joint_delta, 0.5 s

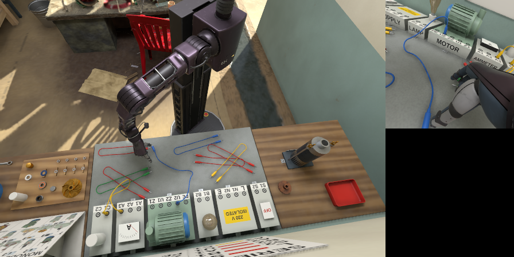R joints 2 89 -110 84 95 59 42, 105 -516 57, 21 30 -93, 81 -58 0, 55, tips 12 -6 104, 13 86 105, 6 36 63, -8 34 55, -18 33 50. Torso joints 789. Base. Camera 488 -614 1026, -31 34 -89, 69 72 3

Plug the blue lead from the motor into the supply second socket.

R500525503525492498499486t501510494i500488492m500500500r500500500l500500500 B500500500
